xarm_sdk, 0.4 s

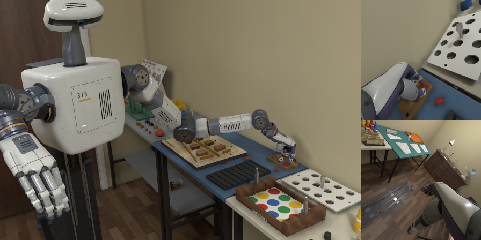R 445 -368 369, 0 0 -100, 100 0 0, 96, tips 15 -12 123, 21 106 124, 4 106 125, -13 107 122, -28 104 102. L 492 679 37, 5 3 -100, -77 -63 -5, 3, tips 15 -33 124, 16 -58 126, 7 -44 73, -10 -40 65, -21 -39 59. Base. Camera 1075 -665 751, -62 71 -34, 76 65 -5
right.set_servo_cartesian([444.5, -368.3, 368.8, 180.0, 0.0, 90.0])
right.set_gripper_position(850)
right.move_thumb(14.9, -12.0, 123.1)
right.move_index(21.1, 105.6, 124.2)
right.move_middle(3.9, 106.3, 125.3)
right.move_ring(-12.5, 106.7, 121.6)
right.move_little(-28.1, 104.4, 102.2)
left.set_servo_cartesian([492.3, 678.9, 37.4, -176.9, -0.3, -50.5])
left.set_gripper_position(28)
left.move_thumb(15.1, -32.9, 124.3)
left.move_index(15.7, -58.3, 125.8)
left.move_middle(6.5, -43.9, 73.5)
left.move_ring(-9.8, -40.0, 65.5)
left.move_little(-21.5, -39.0, 59.0)
base.move(0.0, 0.0, 0.0)

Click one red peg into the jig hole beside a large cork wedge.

left.set_servo_cartesian([491.1, 678.9, 45.7, -176.9, -0.3, -50.5])
left.set_gripper_position(0)
left.move_thumb(16.1, -43.0, 121.3)
left.move_index(17.7, -50.8, 122.7)
left.move_middle(6.5, -43.9, 68.3)
left.move_ring(-9.8, -40.0, 61.2)
left.move_little(-20.0, -39.1, 54.1)
